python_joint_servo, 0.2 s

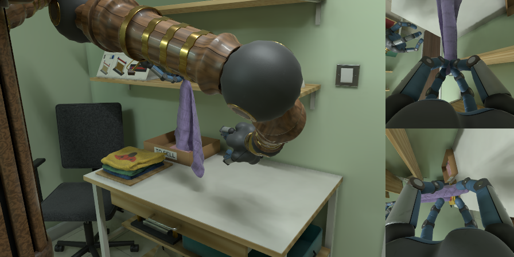R joints 98 78 -128 116 -13 19 -70, 563 -337 249, 63 70 -34, -69 29 -67, 49, tips 0 -34 179, 35 0 179, 0 34 179, -35 0 179. L joints 34 110 -101 135 48 -48 33, 582 -89 465, 49 -51 -71, 17 85 -50, 2, tips 0 12 175, 11 0 174, 2 -10 174, -10 2 174. Torso joints 453. Base. Camera -358 -878 617, 76 59 -28, 61 -79 -4
right.servo_j([1.718, 1.359, -2.229, 2.017, -0.236, 0.331, -1.218])
right.gripper.move(0.049)
right.move_thumb(0.000, -0.034, 0.179)
right.move_index(0.035, 0.000, 0.179)
right.move_middle(0.000, 0.034, 0.179)
right.move_ring(-0.035, 0.000, 0.179)
left.servo_j([0.596, 1.911, -1.764, 2.363, 0.843, -0.845, 0.583])
left.gripper.move(0.002)
left.move_thumb(0.000, 0.012, 0.175)
left.move_index(0.011, 0.000, 0.174)
left.move_middle(0.002, -0.010, 0.174)
left.move_ring(-0.010, 0.002, 0.174)
torso.move(0.453)
base.move(0.000, 0.000, 0.000)

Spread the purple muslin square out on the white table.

right.servo_j([1.719, 1.359, -2.229, 2.017, -0.236, 0.332, -1.219])
right.move_thumb(0.000, -0.035, 0.179)
left.servo_j([0.600, 1.913, -1.763, 2.362, 0.845, -0.841, 0.579])
left.gripper.move(0.000)
left.move_thumb(0.000, -0.003, 0.165)
left.move_index(-0.013, 0.000, 0.157)
left.move_middle(0.000, 0.013, 0.157)
left.move_ring(0.012, 0.000, 0.158)
base.move(-0.001, -0.001, 0.000)
